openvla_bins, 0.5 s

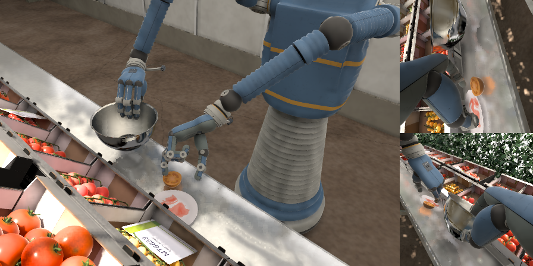R -277 -82 1379, -5 100 1, -2 1 -100, 0, tips 27 62 197, 36 86 199, 7 84 198, -22 91 193. L -66 139 1169, -14 97 -17, 98 12 -13, 62, tips 27 -14 198, 27 -135 200, 11 -70 120, -18 -64 107. Camera 1731, 3 -81 -59

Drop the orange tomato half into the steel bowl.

141 104 118 128 128 128 0 128 128 128 128 128 128 128 128 128 128 128 128 110 149 149 127 130 128 104 128 128 128 128 128 128 128 128 128 128 128 128
